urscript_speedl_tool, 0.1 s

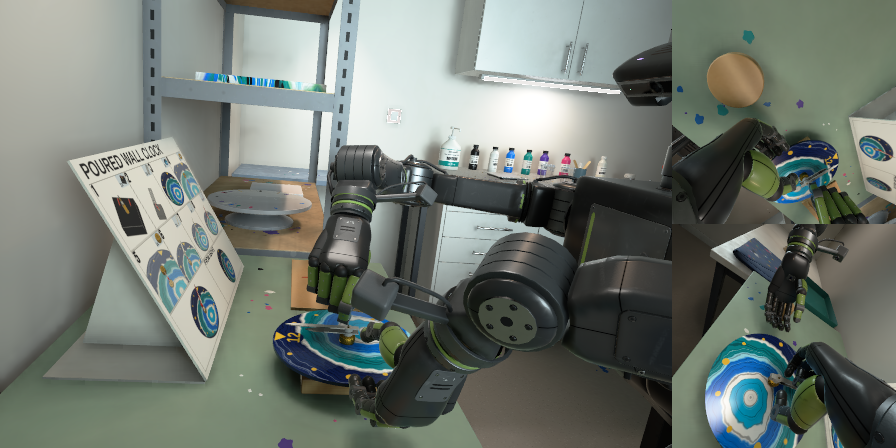R 38 271 574, -2 100 0, -15 0 -99, 11, tips 18 29 106, 17 66 107, 7 44 74, -10 40 64, -22 40 59. L 56 255 441, -33 25 91, 8 -95 29, 35, tips 15 -23 124, 21 -72 125, 4 -74 126, -12 -76 122, -27 -80 110. Base. Camera 1181, 2 24 97, 100 -9 0

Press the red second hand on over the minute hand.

speedl(in_tool([-0.023, -0.178, -0.020, -0.03, 0.09, -0.26]), a=5) # right
rq_move(225) # right
set_thumb([0.000, 0.000, 0.000]) # right
set_index([0.000, 0.000, 0.000]) # right
set_middle([0.000, 0.000, 0.000]) # right
set_ring([0.000, 0.000, 0.000]) # right
set_little([0.000, 0.000, 0.000]) # right
speedl(in_tool([0.000, 0.000, 0.000, 0.00, 0.00, 0.00]), a=5) # left
rq_move(162) # left
set_thumb([0.000, 0.000, 0.000]) # left
set_index([0.000, 0.000, 0.000]) # left
set_middle([0.000, 0.000, 0.000]) # left
set_ring([0.000, 0.000, 0.000]) # left
set_little([0.000, 0.000, 0.000]) # left
set_base([0.000, 0.000, 0.00])
